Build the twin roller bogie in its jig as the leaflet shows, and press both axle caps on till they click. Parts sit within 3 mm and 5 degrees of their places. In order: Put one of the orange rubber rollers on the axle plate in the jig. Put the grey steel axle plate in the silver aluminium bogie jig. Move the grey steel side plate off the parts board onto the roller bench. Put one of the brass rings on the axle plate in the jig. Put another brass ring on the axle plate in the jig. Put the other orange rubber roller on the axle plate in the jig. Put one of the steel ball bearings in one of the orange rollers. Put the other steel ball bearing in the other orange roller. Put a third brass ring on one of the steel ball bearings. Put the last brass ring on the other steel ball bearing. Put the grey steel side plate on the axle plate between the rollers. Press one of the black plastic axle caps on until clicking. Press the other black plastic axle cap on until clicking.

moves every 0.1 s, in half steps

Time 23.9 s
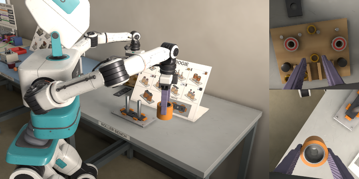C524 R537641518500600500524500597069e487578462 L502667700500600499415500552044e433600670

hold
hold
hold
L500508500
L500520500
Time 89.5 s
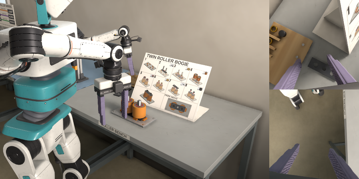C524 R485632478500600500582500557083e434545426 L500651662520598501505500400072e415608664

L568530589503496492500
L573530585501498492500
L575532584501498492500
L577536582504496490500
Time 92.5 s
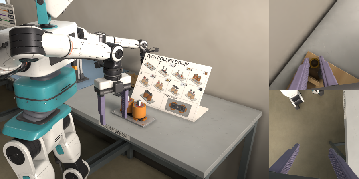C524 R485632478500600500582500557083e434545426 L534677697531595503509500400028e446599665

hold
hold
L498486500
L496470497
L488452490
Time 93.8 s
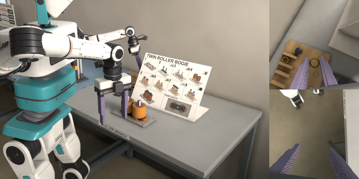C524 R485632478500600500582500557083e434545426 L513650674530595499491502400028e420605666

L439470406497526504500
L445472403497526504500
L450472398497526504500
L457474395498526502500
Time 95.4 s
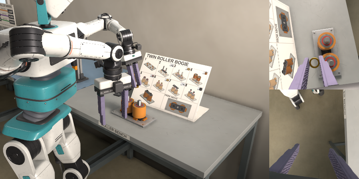C524 R485632478500600500582500557083e434545426 L507642582523595481436501423028e460568662

L521520398e601404408
L518522416e579426408
L513524447e548452433
L506522475e525474462
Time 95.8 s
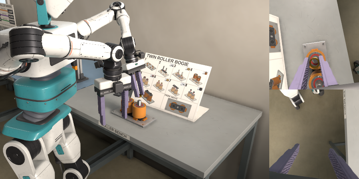C524 R485632478500600500582500557083e434545426 L510647564523595481436500424028e478551644

L505512493
hold
hold
hold
hold
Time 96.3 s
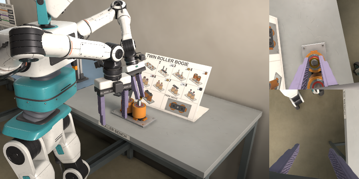C524 R485632478500600500582500557083e434545426 L511648563524595480436500423028e479550642

L502508502
L500520502
L500530502e511498486
L500534500e514492478
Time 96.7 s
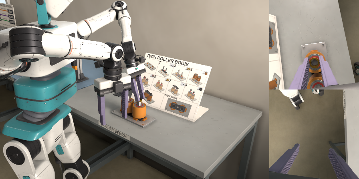C524 R485632478500600500582500557083e434545426 L511652564523595480436500423028e481551641

L500528500e511494482
L500522500500500500510e510504490
L502512500
hold
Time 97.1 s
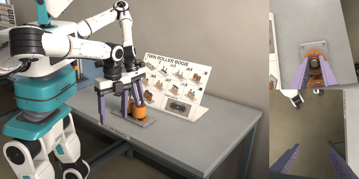C524 R485632478500600500582500557083e434545426 L511657564523595480436500423037e483551638

L500500500
hold
hold
L497488504
L493472507
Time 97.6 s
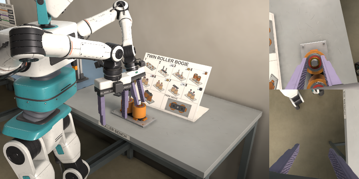C524 R485632478500600500582500557083e434545426 L510655564524595480436500423038e482550639

L483450517502500500500
L472434532504498503500
L466434555
L461446574503498505540
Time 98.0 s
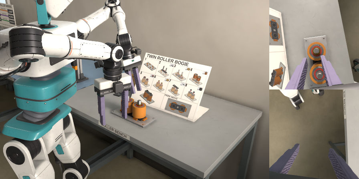C524 R485632478500600500582500557083e434545426 L504642573523595481436500423038e471549650

L463464577503498507540
L468480570505498505540
L473486564505498505540
L473490564503498505540e440672528
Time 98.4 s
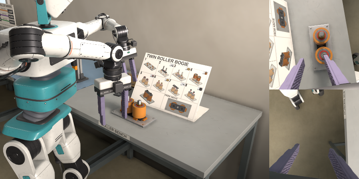C524 R485632478500600500582500557083e434545426 L498637587520596483437499422065e453572666

L472494566503498505540e442662508
L473496573505498505529e444624493
L472496582507498505500e437594491
L471500599507496505500e422562495
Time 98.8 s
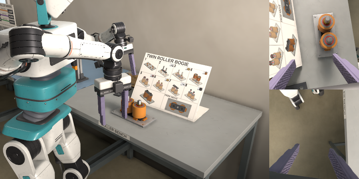C524 R485632478500600500582500557083e434545426 L492636604518597484438499421105e439603666

L471504609507496507500e415528502
L477504610507496507500e416502506
L485506611507496507500e423482509
L491510612507496507500e438478508
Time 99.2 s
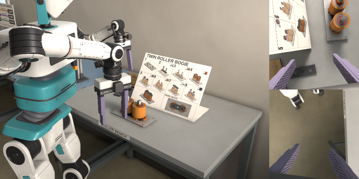C524 R485632478500600500582500557083e434545426 L487637627514598487440498420105e421606666

L501512612507496505500e461488501
L510514609507496505500e480494501
L520518607507498505500e495490503
L527522606507498505500
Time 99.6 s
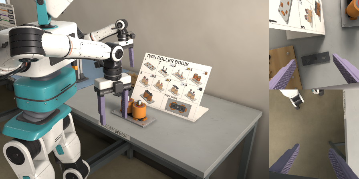C524 R485632478500600500582500557083e434545426 L490640650510599491442498419105e415604666

L533522603507496505500
L537524602507496505500
L544528599505496505500
L549530596506496503500
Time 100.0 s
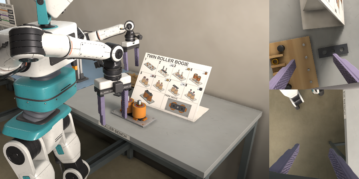C524 R485632478500600500582500557083e434545426 L499646671506600493444497417105e421600668

L551534592508496503500
L552536590508498503500
L552542586506498503500
L549550581506498503500
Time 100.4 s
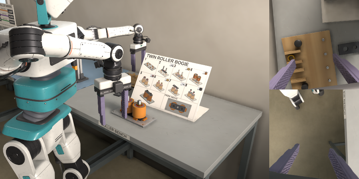C524 R485632478500600500582500557083e434545426 L509655689502600495445497416105e434592670

L541552570508498503500
L533552554
L525546541506496501500
L516536527
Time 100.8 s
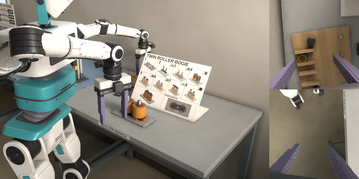C524 R485632478500600500582500557083e434545426 L515665699499600498447498415105e450580667

L509524516504498499500
L505512509
hold
hold
hold
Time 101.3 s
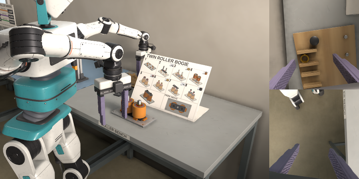C524 R485632478500600500582500557083e434545426 L516668701500600500447500415105e454577666

L500510500
L500520500
L500532500
L502538500e531490483
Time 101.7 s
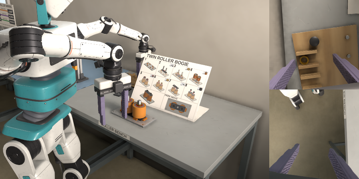C524 R485632478500600500582500557083e434545426 L516672700500600500447500415105e456576665

L500532500e531494485
L502520500500500500460e522496488
L502512502500500500460e514498492
L500508500500500500460e507500497
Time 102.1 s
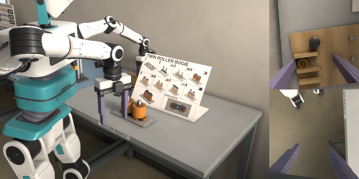C524 R485632478500600500582500557083e434545426 L516677701500600500447500415105e462575662

Le502498498
L500500500500500500460
L500500500500500500460
L500500500500500500460
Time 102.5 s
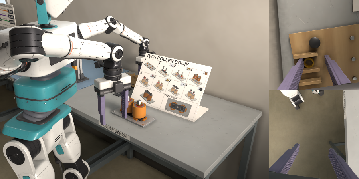C524 R485632478500600500582500557083e434545426 L516677701500600500447500415048e462575662

L500500500500500500460
L498500500500500500472
hold
L500500500
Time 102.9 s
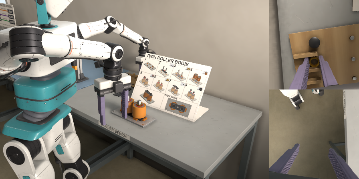C524 R485632478500600500582500557083e434545426 L516677701500600500447500415028e462575662

hold
hold
L500484500500502500500
L496468499500504500500
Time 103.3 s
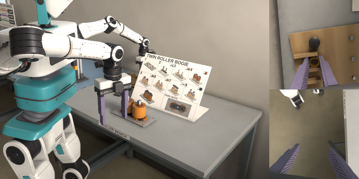C524 R485632478500600500582500557083e434545426 L516676701500600500447500415028e461574662

L492464497500504500500
L491468494500506500500e447532525
L493470491e445562523
L495470493500504500500e457562513
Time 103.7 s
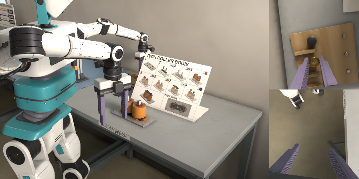C524 R485632478500600500582500557083e434545426 L515669699500600499443500418028e450581667

L495468495e473542505
L490460488500504502500
L482446475500508502500
L476434463500510500500
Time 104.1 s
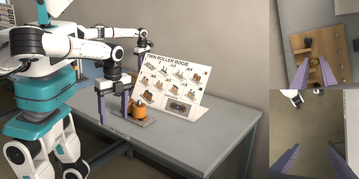C524 R485632478500600500582500557083e434545426 L513660696500600500440500420028e443589668

L470430448500512500500
L467430431500514502500
L464438417499514504500
L463450406499514504500e473510502
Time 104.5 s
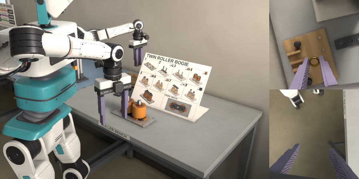C524 R485632478500600500582500557083e434545426 L506645683501600501433501426028e434597668

L467460399498514502500e473500504
L468470393497516504500
L470478389495516503500e489496502
L473486388496516501500e493488503
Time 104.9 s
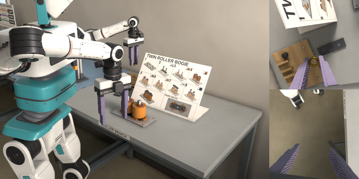C524 R485632478500600500582500557083e434545426 L499637661501600501425501433028e429597669

L477492386496514501500e504486503
L481498383496514501500
L486502382497516504500
L490504383497516504500
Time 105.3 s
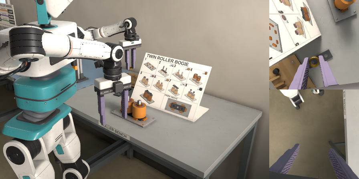C524 R485632478500600500582500557083e434545426 L495636637501600502419502442028e433593669

L492510383496516501500
L494512381496516501500
L496516384496514501500
L498520384496514501500
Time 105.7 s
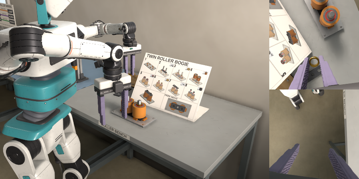C524 R485632478500600500582500557083e434545426 L495638615501600502413501450028e447581668

L498522384496514501500
L498526384496514501500
L496530392496514501500
L495534400498512502500e587420416
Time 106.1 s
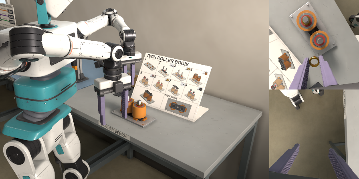C524 R485632478500600500582500557083e434545426 L495643588501600501408501460028e468561656

L495532424498510502500e566434422
L494528452498506502500e539462448
L494518477495502503500e516486476
L497508493e503496494
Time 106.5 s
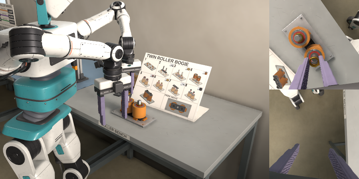C524 R485632478500600500582500557083e434545426 L494649577500600500406500465028e478552644

hold
L500500500500500500500
hold
L500508500
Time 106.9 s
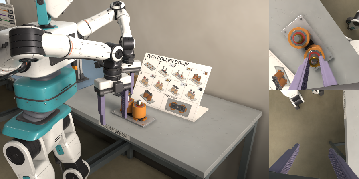C524 R485632478500600500582500557083e434545426 L494649577500600500406500465028e478551644

L500518500
L500528502e509492485
L500534502e511490482
L500530500e513498482
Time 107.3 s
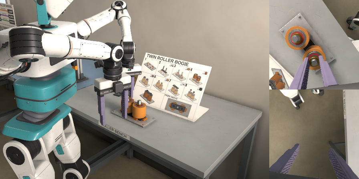C524 R485632478500600500582500557083e434545426 L494655577500600500406500465028e480551641

L500524500500500500510e511498486
L500516500e506496491
hold
L500500500
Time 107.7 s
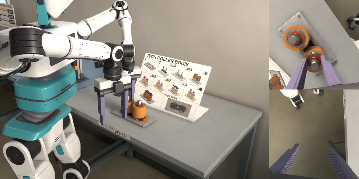C524 R485632478500600500582500557083e434545426 L494658577500600500406499465038e482550639

hold
hold
L500488500
L500474500
L499460508500504500500
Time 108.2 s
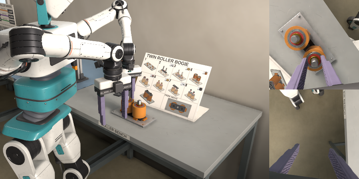C524 R485632478500600500582500557083e434545426 L494655577500600500406500465038e480549640

L496452522500510500500
L489466551500520500500
L483488578500526500523
L478504579502526500500
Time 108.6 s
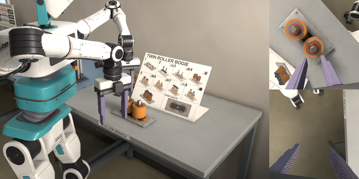C524 R485632478500600500582500557083e434545426 L492648587500600499402500478038e468553654

L478510569502524500500
L479510563502522500500
L478512557502520500500
L475514551502518500500e424650519
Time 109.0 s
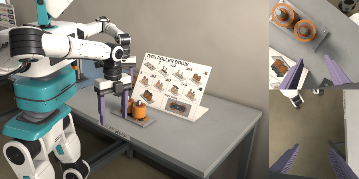C524 R485632478500600500582500557083e434545426 L487650601500600498400500495061e450581667

L475514551504518501500e426608508
L474516556504518501500e423578499
L468522570504522501500e403562498
L463526587504528501500e381550494
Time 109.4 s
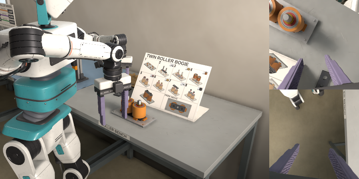C524 R485632478500600500582500557083e434545426 L482654612500600498401500510061e431602667

L469530598504532501500e382538488
L481534602504534501500e403522483
L499536601504534501500e433508489
L516536598504532501500e465504492
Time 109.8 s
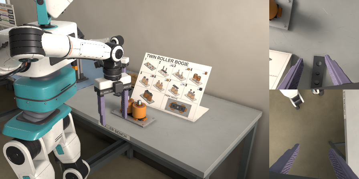C524 R485632478500600500582500557083e434545426 L477661633500600499406500535061e410608664

L525538590504528501500e488500498
L529538578502524498500
L521532554502518498500
L511522530502512498500
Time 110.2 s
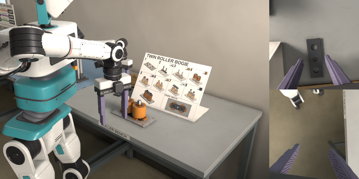C524 R485632478500600500582500557083e434545426 L482669649500600499414501551061e409608663

L506512513
L503504507502502500500
hold
hold
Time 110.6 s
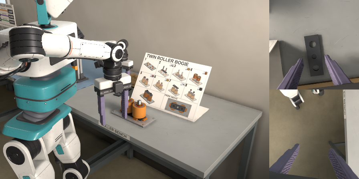C524 R485632478500600500582500557083e434545426 L483670651500600500416500554061e409608664

L498510500
L498520500
L498530500
L500536500
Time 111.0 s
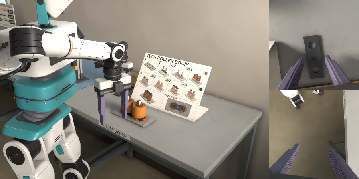C524 R485632478500600500582500557083e434545426 L483674650500600500416500554061e409608663

L500532500
L500522500500500500460
L500514500500500500460
L500506500500500498460
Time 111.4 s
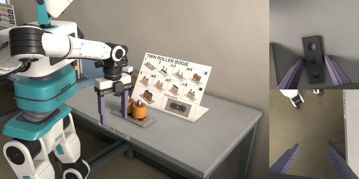C524 R485632478500600500582500557083e434545426 L483679650499600500416500553061e409609663

L500502500
L500500500500500500460
L500500502500500500490
L500500502500500500490
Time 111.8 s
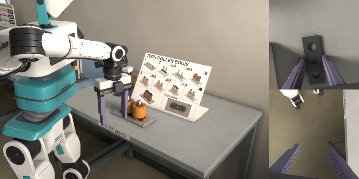C524 R485632478500600500582500557083e434545426 L483680650500600500416500554046e408609663

L500500500500500500490
hold
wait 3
L498488498500494500500
L497470493500486500500
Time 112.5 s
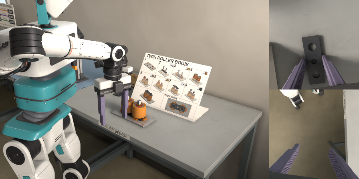C524 R485632478500600500582500557083e434545426 L483679650500600500415500552046e408609663

L494446479500476500500
L489428460500466502500
L488424439500460502500
L489430423500458500500
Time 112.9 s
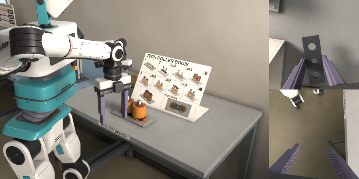C524 R485632478500600500582500557083e434545426 L481665642500600500405500530046e409610663

L493442412500456500500e545492512
L498450402500456500500e565472521
L507458398498454502500e587458523
L514462397498454502500e607430524
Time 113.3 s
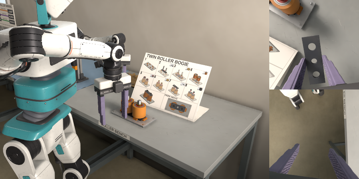C524 R485632478500600500582500557083e434545426 L480655624500600501400500501046e423605666

L521468398498456500500e620400521
L529474401498456500500
L534480406498458500500
L539484415498460500500
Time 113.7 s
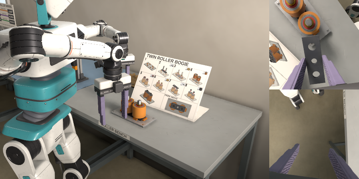C524 R485632478500600500582500557083e434545426 L486648601500600501407500464046e452577667

L543486416498460500500
L550490409496458499500
L553494406496458497500
L550502409498458498500
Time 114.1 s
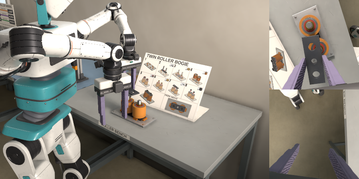C524 R485632478500600500582500557083e434545426 L496647582499600501422500438046e474552648

L539508426498466498500
L525512451496478499500
L512510476496488499500
L506504491
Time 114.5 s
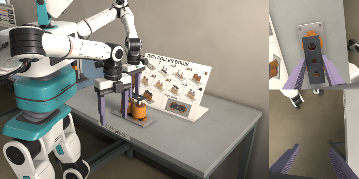C524 R485632478500600500582500557083e434545426 L501649571499600500435500424046e483548636

L503500496500498498500
hold
hold
hold
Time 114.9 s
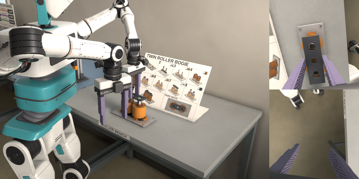C524 R485632478500600500582500557083e434545426 L502649571500600500436500423046e483547635

L502506500
L502514500500502500500
L500522500
L500526502
